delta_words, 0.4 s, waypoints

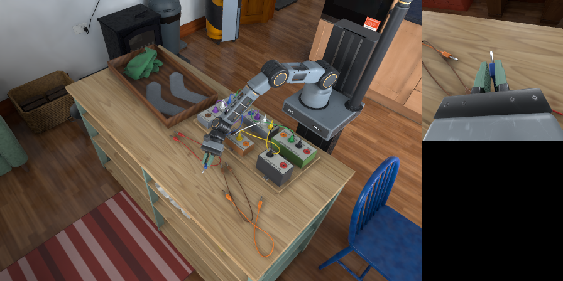R -8 1099 850, -35 50 -79, -92 -3 39, 13. Base. Camera 1171, 1 74 67, 100 -1 0

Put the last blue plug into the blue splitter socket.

R right 36 up 110 away 52 tipaway 8 ccw 18 tipleft 16 close 13 B500500500
